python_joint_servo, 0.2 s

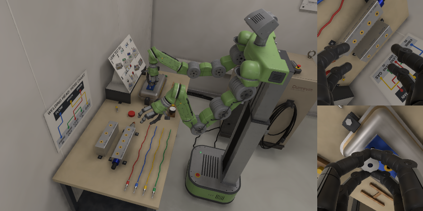R joints -11 44 25 48 111 159 168, 648 -85 152, 0 0 -100, 69 -72 0, 0, tips 19 -4 145, 18 6 145, -18 7 146, -18 -6 146. L joints 22 32 -2 127 110 160 -48, 562 395 250, 60 24 -76, 51 62 60, 64, tips 18 40 147, 18 -40 147, -18 -39 146, -18 39 146. Torso joints 681. Base. Camera 345 1250 1136, 13 -74 -66, -97 -23 7
right.servo_j([-0.195, 0.765, 0.437, 0.838, 1.931, 2.771, 2.929])
right.gripper.move(0.000)
right.move_thumb(0.019, -0.004, 0.145)
right.move_index(0.018, 0.006, 0.145)
right.move_middle(-0.018, 0.007, 0.146)
right.move_ring(-0.018, -0.006, 0.146)
left.servo_j([0.392, 0.555, -0.035, 2.225, 1.921, 2.784, -0.830])
left.gripper.move(0.064)
left.move_thumb(0.018, 0.040, 0.147)
left.move_index(0.018, -0.040, 0.147)
left.move_middle(-0.018, -0.039, 0.146)
left.move_ring(-0.018, 0.039, 0.146)
torso.move(0.681)
base.move(0.000, 0.000, 0.000)

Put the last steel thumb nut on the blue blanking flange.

right.servo_j([-0.195, 0.808, 0.371, 0.850, 1.972, 2.726, 2.968])
right.move_thumb(0.018, 0.002, 0.142)
right.move_index(0.018, -0.004, 0.141)
right.move_middle(-0.018, -0.007, 0.140)
right.move_ring(-0.018, 0.008, 0.140)
left.servo_j([0.392, 0.554, -0.034, 2.226, 1.919, 2.786, -0.832])
left.move_ring(-0.018, 0.040, 0.146)
